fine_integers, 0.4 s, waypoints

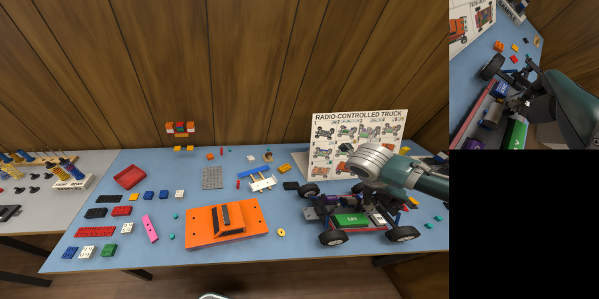R 479 -406 925, -11 -10 -99, 22 -97 7, 0, tips 15 40 124, 16 57 125, 6 45 63, -10 42 56, -22 42 51. Base. Camera 135 12 1391, 72 16 -67, 21 -98 0
47907,-40633,92535,30297,3240,-1917,0,1514,4036,12404,1610,5690,12503,649,4515,6264,-1011,4236,5614,-2206,4198,5110,0,0,0

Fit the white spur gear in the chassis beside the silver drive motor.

47866,-40677,92173,30298,3237,-1913,0,1599,4761,12199,1719,4971,12270,646,4512,6248,-1059,4185,5666,-2171,4204,5124,1,-14,0
